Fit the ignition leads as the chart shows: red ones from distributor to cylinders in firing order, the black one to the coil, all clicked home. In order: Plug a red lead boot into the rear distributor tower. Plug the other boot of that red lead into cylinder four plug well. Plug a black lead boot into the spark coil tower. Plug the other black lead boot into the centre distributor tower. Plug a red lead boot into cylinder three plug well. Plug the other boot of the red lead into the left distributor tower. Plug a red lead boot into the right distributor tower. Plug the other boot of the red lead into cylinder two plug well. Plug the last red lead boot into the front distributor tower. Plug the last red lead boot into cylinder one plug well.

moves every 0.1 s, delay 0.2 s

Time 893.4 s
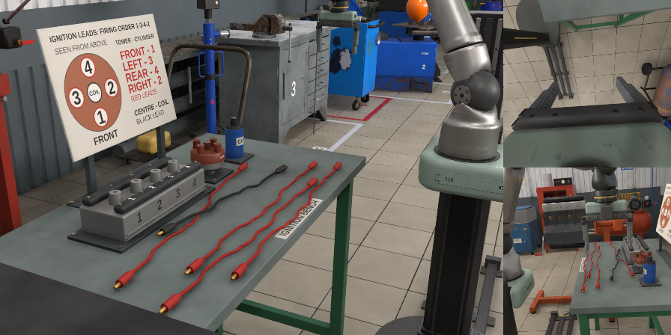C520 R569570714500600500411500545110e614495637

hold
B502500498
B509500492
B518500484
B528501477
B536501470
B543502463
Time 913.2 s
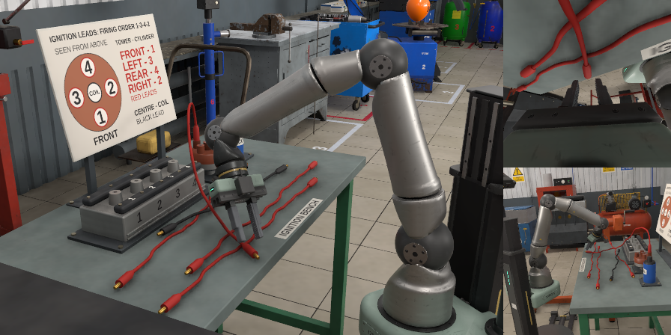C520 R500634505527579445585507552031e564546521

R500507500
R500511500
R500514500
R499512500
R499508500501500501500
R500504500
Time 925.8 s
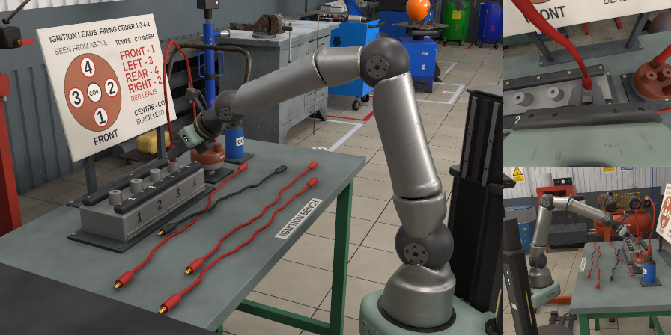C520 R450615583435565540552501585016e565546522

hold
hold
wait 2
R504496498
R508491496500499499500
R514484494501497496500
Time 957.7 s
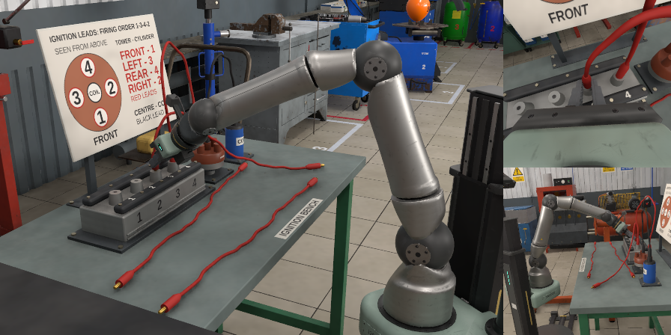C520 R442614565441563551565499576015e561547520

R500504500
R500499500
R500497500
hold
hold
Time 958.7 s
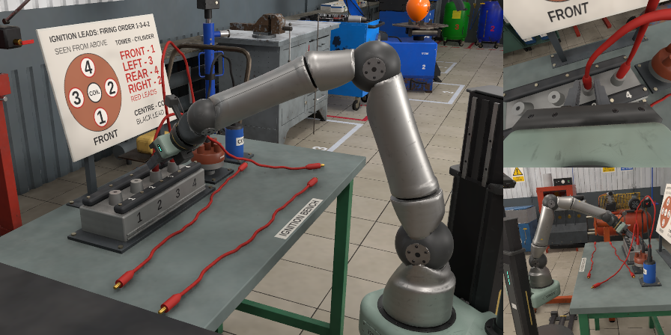C520 R442614565442564551566499576024e560547520

hold
hold
R504499498500500499500
R510496496499499498500
R520493495499498497500
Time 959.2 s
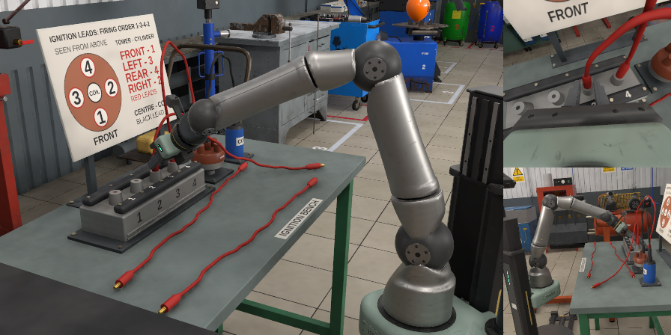C520 R443614565443564551565498576024e561547520

R528491495499497494500
R536490498498495490500
R541491504497494487500
R542493509497493485500
R541495514496492483500
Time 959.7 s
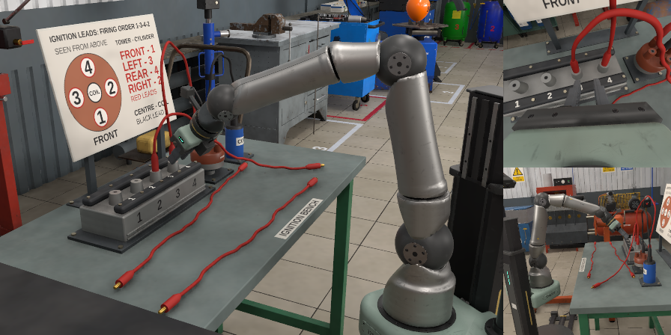C520 R457610564448572546560493580024e571544516

R541497519496492483500
R540499522496492484507
R539500523497492484500
R538500525497492483500
R537501526497492483500
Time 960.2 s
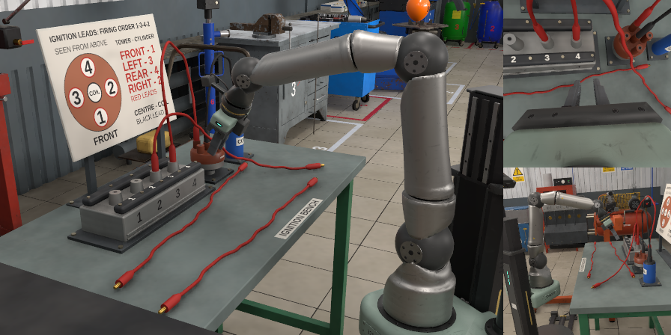C520 R480608573465587535543482588024e580542513

R536502527496492484500
R535503527496492484500
R535504529497492483500
R535504529497492483500e494504519
R534505529497492484500e494504521
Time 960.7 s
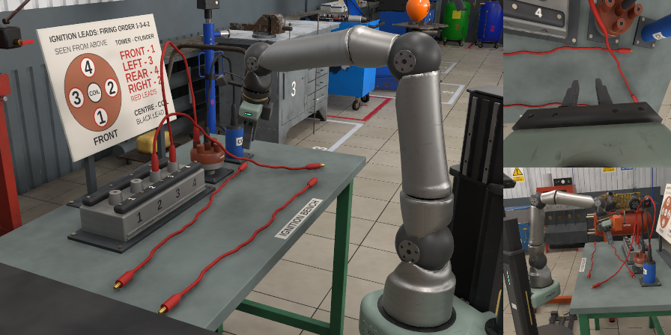C520 R499609588489596525522478595031e578543518

R533506530497492484500e493505521
R532507529497492484500
R533508530497492484500
R532509530498492484500
R531511530498492484500
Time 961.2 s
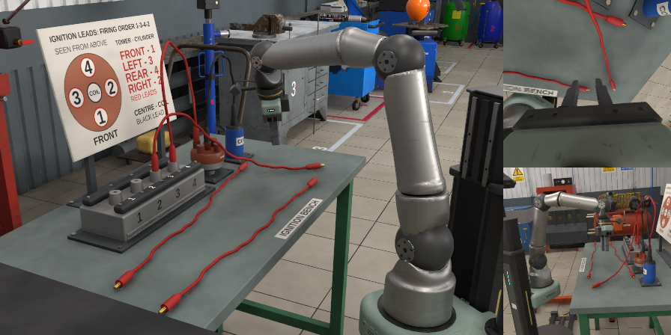C520 R518612605515597520500480598031e574545529

R530512530497492484500
R530514529497492484500
R529516529498492484500
R527520527498492484500
R523524525497493485500
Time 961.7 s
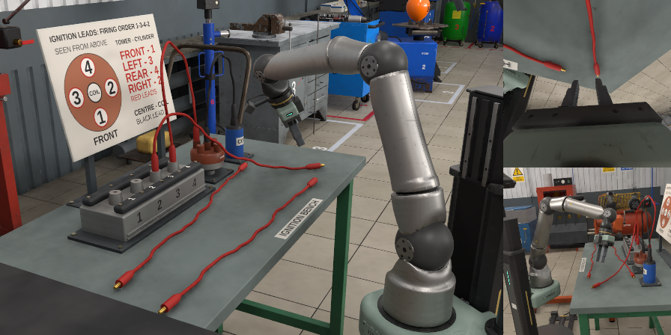C520 R537619623543588520477489597031e568551543

R518525520498494487500e493513521
R514524515498495489500
R509518509499496493500
R504512505500498497500
R502505502500499499500
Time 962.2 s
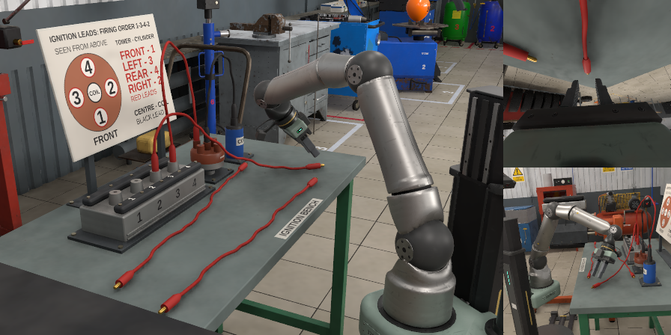C520 R546631633559578522466500594031e564557552

hold
hold
R500504500
R500508500
R500513500501501500500
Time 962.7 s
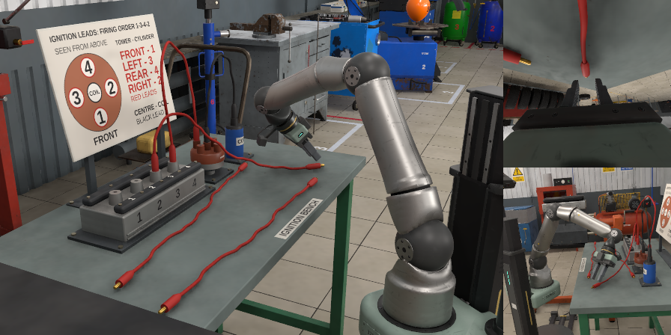C520 R546633634560577523465500594031e564558553

R500515499
R500513500
R500509500
hold
hold
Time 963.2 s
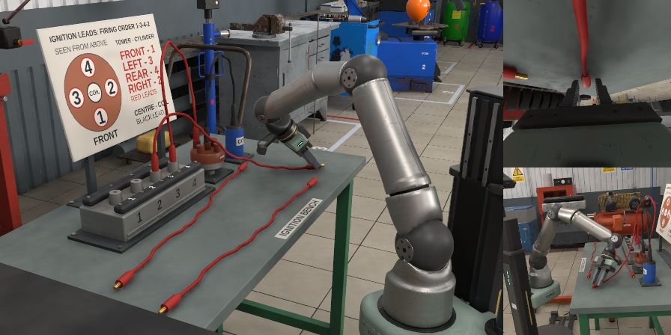C520 R546640634560576523466499594031e562559555

R500500500500500500469
hold
hold
hold
hold
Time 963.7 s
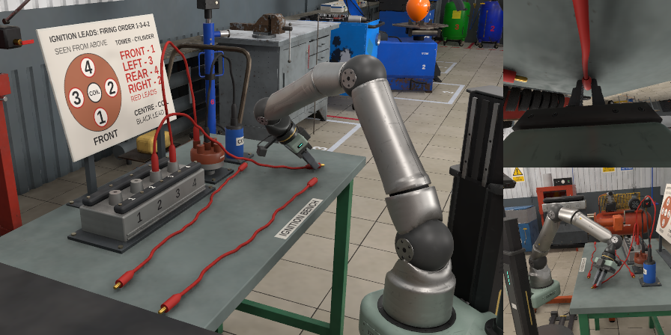C520 R546641633560576523466499594015e562559555

hold
R499496500500500501500
R498490499500501503500
R496482498499502507500
R493476498499503511500
R488472496500505514500
R483470494500505516500
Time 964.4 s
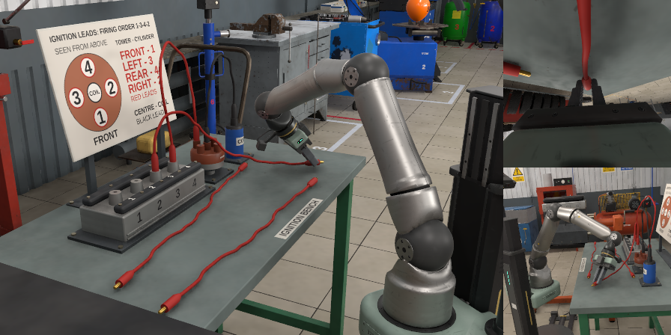C520 R545637633557580521467498594016e564558553

R479471493499505517500
R477474492499506518500
R473478491500506518500
R471479491500505518500
R469482491500505518500
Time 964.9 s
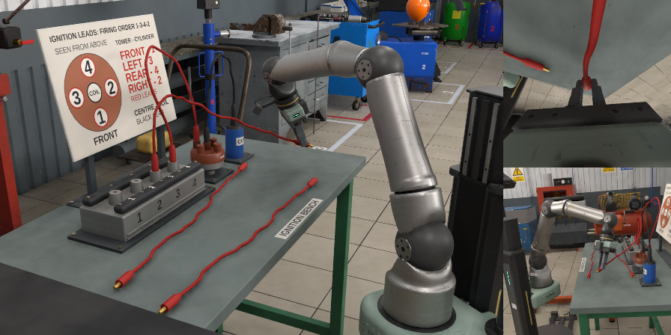C520 R536621630532593516478491597016e570553548

R468484491500505518500
R467486490499505517500
R466487490499505517500e506496496
R466488490500506518500e507496495
R466490490500506518500
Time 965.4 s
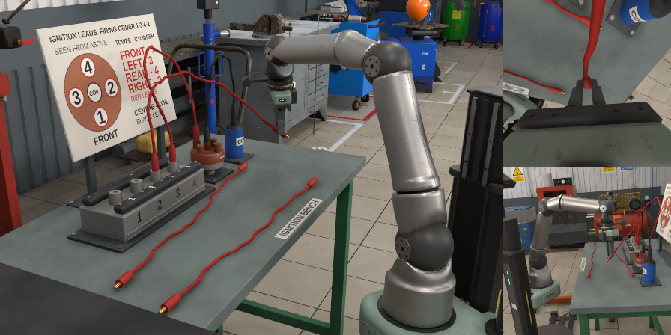C520 R518611624501599514492487599016e572551544

R464492490499505518500
R464493490500505518500
R464494491500505518500
R464495491500505518500
R464497492500505518500
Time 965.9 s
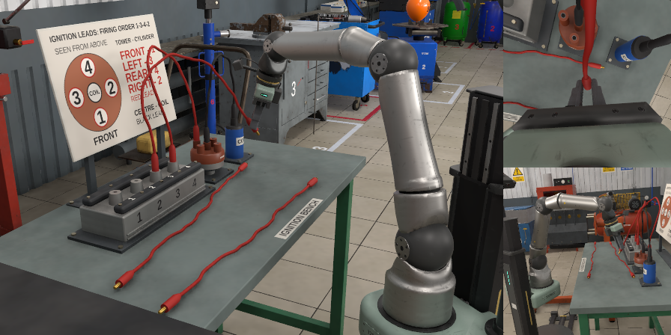C520 R499606618469594514508488599016e574549540

R463498492500505518500
R463501494499506517500
R464504495499506517500
R467506496500504516500
R472507498501504513500
